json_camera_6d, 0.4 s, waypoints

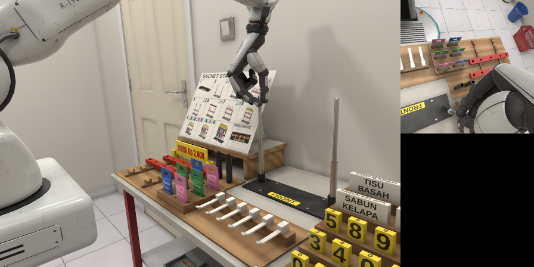R 181 -103 870, 47 88 10, -85 42 31, 0, tips 21 57 175, 33 74 177, 8 71 175, -14 57 90, -30 56 81. Base. Camera 376, -7 -97 -22
{"arm": {"position": [0.181, -0.103, 0.870], "rotation": [-0.233, 0.232, -0.945, -0.852, 0.420, 0.313], "gripper": 0.000, "thumb": [0.021, 0.057, 0.175], "index": [0.033, 0.074, 0.177], "middle": [0.008, 0.071, 0.175], "ring": [-0.014, 0.057, 0.090], "little": [-0.030, 0.056, 0.081]}, "base": [0.000, 0.000, 0.000]}

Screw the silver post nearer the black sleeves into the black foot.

{"arm": {"position": [0.179, -0.104, 0.871], "rotation": [-0.545, 0.222, -0.808, -0.730, 0.348, 0.588], "gripper": 0.000, "thumb": [0.024, 0.084, 0.164], "index": [0.030, 0.061, 0.172], "middle": [0.008, 0.062, 0.170], "ring": [-0.014, 0.058, 0.083], "little": [-0.030, 0.058, 0.076]}, "base": [0.000, 0.000, 0.000]}
